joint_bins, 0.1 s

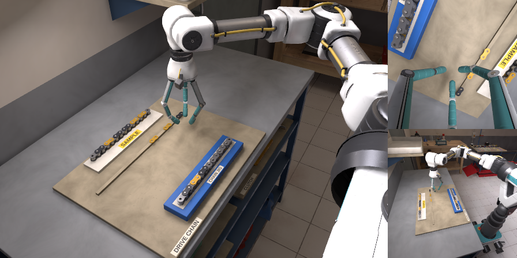R joints 103 62 -91 112 96 -92 51, 562 -313 73, -1 3 -100, 100 -1 -1, 32, tips 0 -23 200, 19 11 200, -20 11 200. Torso joints 273. Base. Camera 104 314 694, 43 -63 -65, -84 -54 -3

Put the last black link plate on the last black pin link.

127 124 125 115 126 130 118 48 128 128 128 128 128 128 128 128 128 128 128 128 128
